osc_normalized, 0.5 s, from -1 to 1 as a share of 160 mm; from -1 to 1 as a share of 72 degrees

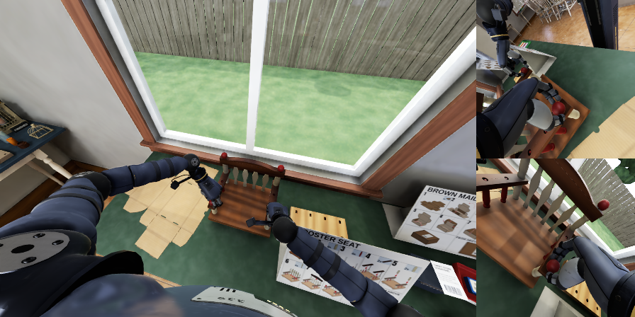R 411 -51 176, 0 -1 -100, 99 12 0, 29, tips 16 24 124, 24 68 125, 7 69 125, -10 42 58, -22 42 53. L 421 219 176, 0 0 -100, 42 91 0, 29, tips 15 -24 125, 24 -68 125, 6 -68 125, -10 -43 56, -22 -42 51. Base. Head 14 49. Camera 125 19 877, 63 16 -76, 25 -97 0

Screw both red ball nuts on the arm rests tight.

[-0.006, 0.001, -0.002, -0.003, 0.001, 0.664, 0.36, -0.006, -0.003, 0.000, 0.001, 0.007, 0.001, 0.000, 0.008, 0.000, 0.000, -0.011, 0.032, 0.004, -0.014, 0.024, 0.001, 0.004, 0.000, 0.001, 0.001, 0.653, 0.38, 0.001, 0.009, -0.002, 0.000, 0.000, 0.000, 0.000, 0.000, 0.000, 0.000, 0.004, 0.018, -0.002, 0.003, 0.012, 0.000, 0.000, 0.000, 0.000, 0.000]
